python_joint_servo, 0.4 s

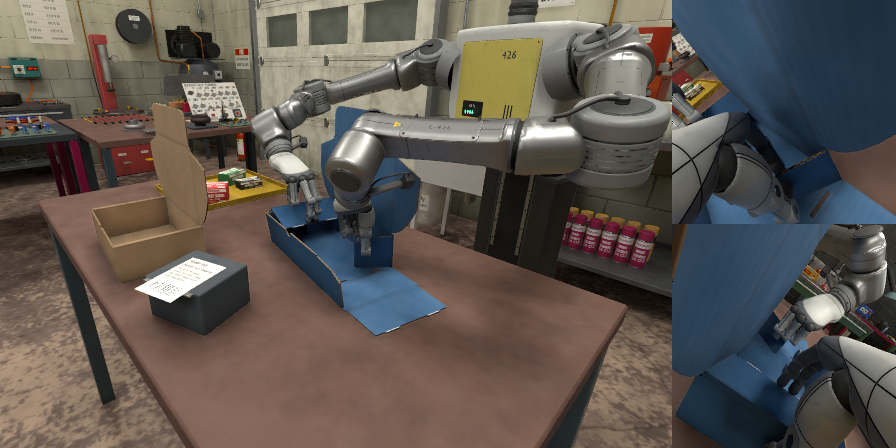R joints 54 53 -58 104 103 -51 -42, 600 -106 66, 0 19 -98, 2 98 19, 62, tips 12 11 134, 26 89 135, 6 90 135, -11 44 72. L joints 63 42 -65 94 108 -74 -55, 567 85 41, -11 8 -99, 41 91 3, 0, tips 18 -43 121, 20 -56 122, 7 -48 68, -11 -46 60. Torso joints 701. Base. Camera 989 639 383, -50 -78 -38, -84 54 1
right.servo_j([0.946, 0.922, -1.008, 1.808, 1.799, -0.893, -0.735])
right.gripper.move(0.062)
right.move_thumb(0.012, 0.011, 0.134)
right.move_index(0.026, 0.089, 0.135)
right.move_middle(0.006, 0.090, 0.135)
right.move_ring(-0.011, 0.044, 0.072)
left.servo_j([1.102, 0.735, -1.129, 1.640, 1.877, -1.284, -0.966])
left.gripper.move(0.000)
left.move_thumb(0.018, -0.043, 0.121)
left.move_index(0.020, -0.056, 0.122)
left.move_middle(0.007, -0.048, 0.068)
left.move_ring(-0.011, -0.046, 0.060)
torso.move(0.701)
base.move(0.000, 0.000, 0.000)

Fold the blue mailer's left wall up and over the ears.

right.servo_j([1.014, 0.902, -1.092, 1.827, 1.669, -0.933, -0.595])
right.gripper.move(0.046)
right.move_thumb(0.013, 0.015, 0.135)
right.move_index(0.026, 0.090, 0.135)
right.move_middle(0.007, 0.088, 0.135)
left.servo_j([1.090, 0.730, -1.139, 1.632, 1.866, -1.277, -0.974])
left.move_thumb(0.021, -0.070, 0.108)
left.move_index(0.025, -0.034, 0.107)
